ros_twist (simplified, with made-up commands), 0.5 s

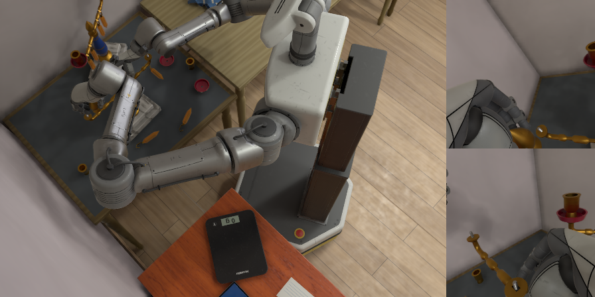R 666 46 227, -12 69 -71, 98 18 1, 15, tips 15 29 134, 16 71 135, 7 49 68, -11 47 60. L 668 182 355, 0 0 -100, -97 -25 0, 23, tips 15 -31 134, 25 -70 135, 7 -70 135, -11 -65 131. Base. Camera -29 705 1702, 17 -34 -92, -95 -31 -7

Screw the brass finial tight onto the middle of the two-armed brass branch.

right_twist: {linear: {x: 0.000, y: 0.001, z: -0.002}, angular: {x: 0.00, y: 0.00, z: 0.00}}
right_gripper: {position: 0.021}
right_thumb: {thumb_x: -0.004, thumb_y: -0.066, thumb_z: 0.020}
right_index: {index_x: -0.010, index_y: 0.068, index_z: 0.024}
right_middle: {middle_x: 0.000, middle_y: 0.000, middle_z: 0.000}
right_ring: {ring_x: 0.000, ring_y: 0.000, ring_z: 0.000}
left_twist: {linear: {x: 0.000, y: -0.008, z: -0.005}, angular: {x: 0.00, y: 0.00, z: 0.01}}
left_gripper: {position: 0.008}
left_thumb: {thumb_x: 0.000, thumb_y: 0.000, thumb_z: 0.000}
left_index: {index_x: 0.000, index_y: 0.000, index_z: 0.000}
left_middle: {middle_x: 0.000, middle_y: 0.000, middle_z: 0.000}
left_ring: {ring_x: 0.000, ring_y: 0.000, ring_z: 0.000}
cmd_vel: {linear: {x: 0.000, y: 0.000}, angular: {z: 0.000}}
